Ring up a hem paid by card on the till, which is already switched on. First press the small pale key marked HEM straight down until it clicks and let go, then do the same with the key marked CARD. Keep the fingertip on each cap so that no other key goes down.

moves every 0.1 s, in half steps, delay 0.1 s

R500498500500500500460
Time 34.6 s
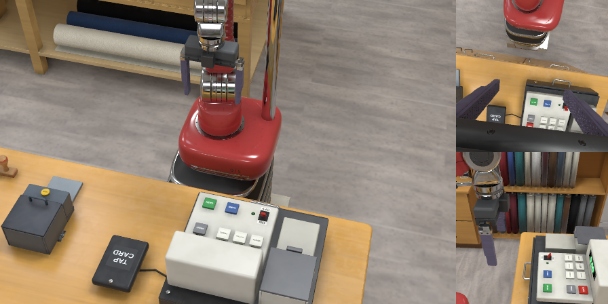C547 R496788575500600500597500474128

R504502491498500500460
R507508476498500498460
R515520454495500497500
R521530431491498498460
R526536415489498498460
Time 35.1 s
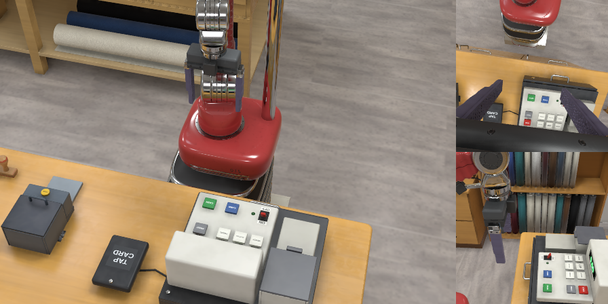C547 R498792568502600497597498474112

R528538409491500496460
R530540408491500496460
R528542409489500496460
R528542409489498496460
R528544409489498496460
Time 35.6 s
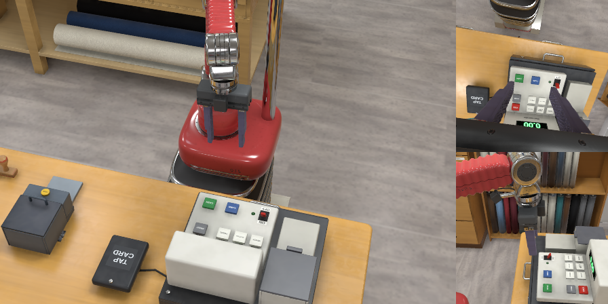C547 R506803544504599489597493475067

R528546409489500496460
R529546411487500497460
R527548411487498497460
R527548411489498496465
R527552413489500496500
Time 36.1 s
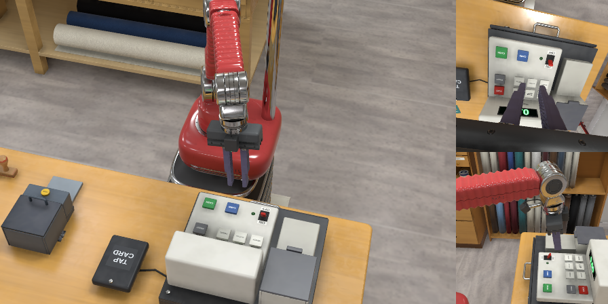C547 R514817517508598480597488478017

R526556415489500494500
R525558420489500494500
R523562424489500496500
R522562436489498498500
R516560450
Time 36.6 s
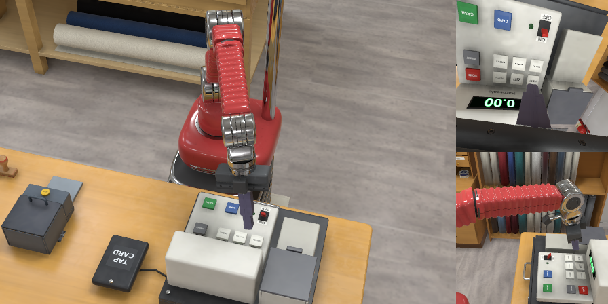C547 R520832498511596473596483479000

R510550467496500499500
R505536483
R503516495
R502504498
R500498500
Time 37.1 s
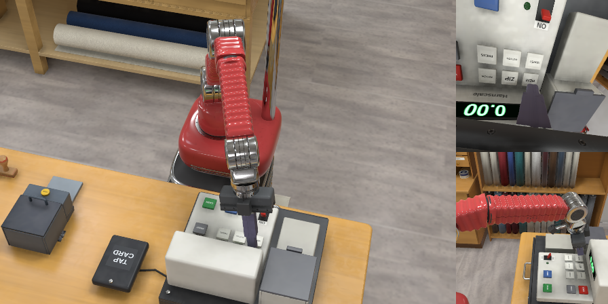C547 R522843491512595471596482480000

hold
hold
hold
hold
R500496502
